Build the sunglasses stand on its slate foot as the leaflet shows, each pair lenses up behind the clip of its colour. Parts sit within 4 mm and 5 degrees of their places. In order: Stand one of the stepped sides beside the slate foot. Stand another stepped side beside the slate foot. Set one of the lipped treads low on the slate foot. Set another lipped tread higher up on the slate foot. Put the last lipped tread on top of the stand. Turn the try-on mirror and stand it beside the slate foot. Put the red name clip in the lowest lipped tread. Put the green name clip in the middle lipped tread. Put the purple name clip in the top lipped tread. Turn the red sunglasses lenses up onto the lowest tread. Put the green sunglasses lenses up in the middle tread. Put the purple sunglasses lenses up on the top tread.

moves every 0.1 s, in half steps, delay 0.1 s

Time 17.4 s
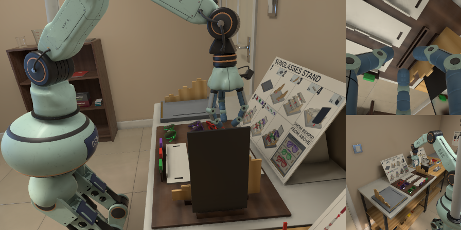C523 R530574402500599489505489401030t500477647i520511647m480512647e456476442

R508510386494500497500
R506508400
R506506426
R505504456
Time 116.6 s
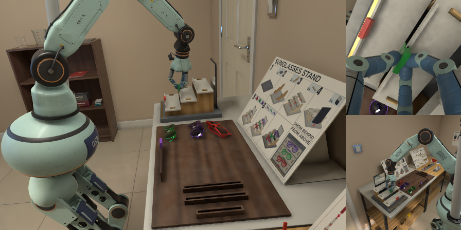C523 R499584535486597520599512510003t500488645i505506644m496507643e448469489

R498494498508502501500
R498500498506502501500
hold
R500500500
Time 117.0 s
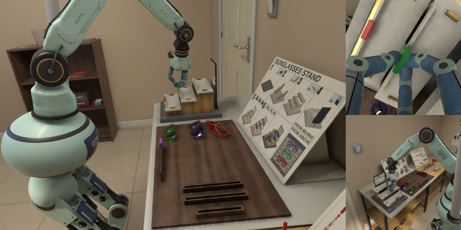C523 R499583534486596524599512509003t500488645i505506644m496507643e448468487

hold
hold
R500500502496500502500
R500498504490500501500
R500498504486498499500
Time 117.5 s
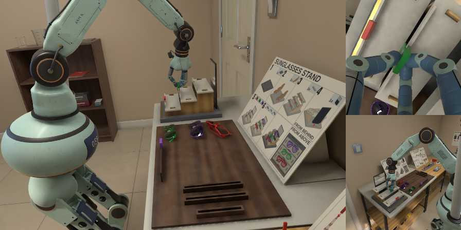C523 R499583534485597522599513508003t500488645i505506644m496507643e448469488

R500500502486500499500
R502506502
R502512502
R500516500
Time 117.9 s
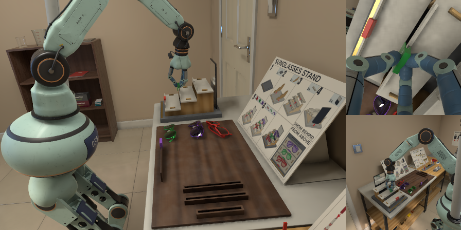C523 R499584535486598515599513507003t500488645i505506644m496507643e448470490

R500516498
R502512498
R504508500
R502508500
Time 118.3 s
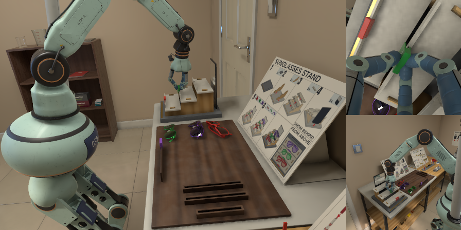C523 R499587535486598515599513507003t500488645i505506644m496507643e449471491

R500510500
R498516500
R498520500
hold
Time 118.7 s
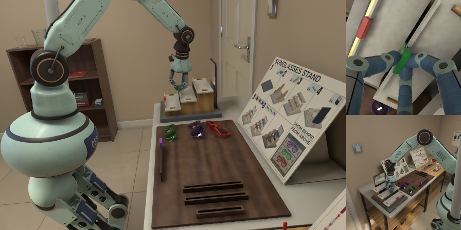C523 R500587535487598515599512507003t500488645i505506644m496507643e450471491

R498520502
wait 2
R498510500
R498500500
R500490502498500500500
R498480502496500500500
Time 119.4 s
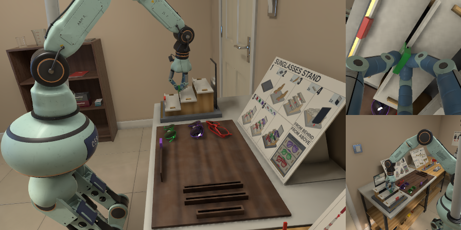C523 R499587535486598515599513507003t500488645i505506644m496507643e449471491

R498482500492502495500
R498492500491504493500
R498498502489504493500
R498498502487504493500
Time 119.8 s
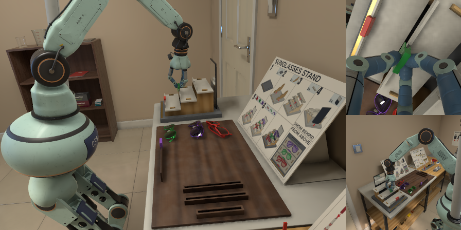C523 R499584535489599510599510505003t500488645i505506644m496507643e447469491

R498498502487504491500
R498498502487504491500
R498498502489504493500
R498500502491504493500
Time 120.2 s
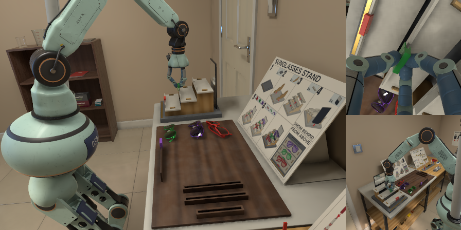C523 R499584535496600501600504501003t500488645i505506644m496507643e445468493

hold
R500500500
hold
hold
hold
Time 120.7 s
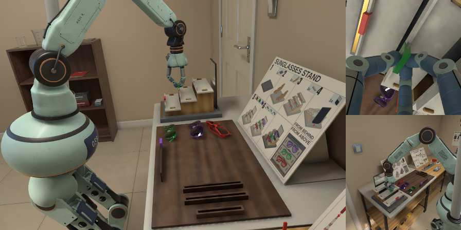C523 R499583535499600497600501499003t500488645i505506644m496507643e444468495

hold
hold
R498502498
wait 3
R502504500500498498500
R504510500500498496500
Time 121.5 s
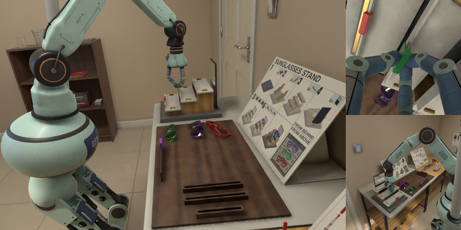C523 R499584534499600497600501500003t500488645i505506644m496507643e444468494

R502516500
R500516500
R502510500
R504506498
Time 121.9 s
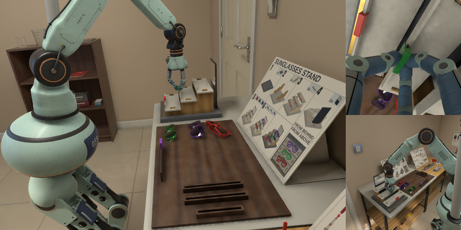C523 R499587535501600497600499500003t500488645i505506644m496507643e445469495

R504508498
R502512500
R500514500
R498512500
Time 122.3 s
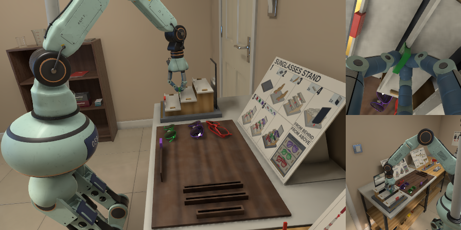C523 R500589534501600497600499500003t500488645i505506644m496507643e446471496

R498508500
hold
hold
Rt500515492i483488487m516488488
Rt500501500i499500500m501500500
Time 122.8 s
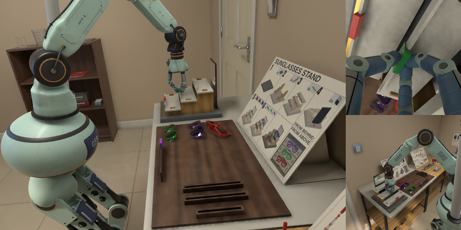C523 R500590534501600497600499500003t500488645i505506644m496507643e446471496

Rt500498500i502501500m498501500
Rt500496500i503502500m497502500
Rt500492500i508503500m492503500
Rt500491501i509503501m490502502
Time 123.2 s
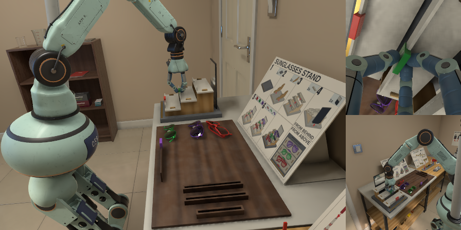C523 R500590534501600497600499500009t500485645i508508645m493509644e446471496

Rt500495501i509502502m489502503
Rm493501502
R500490500i504500501
R500476500
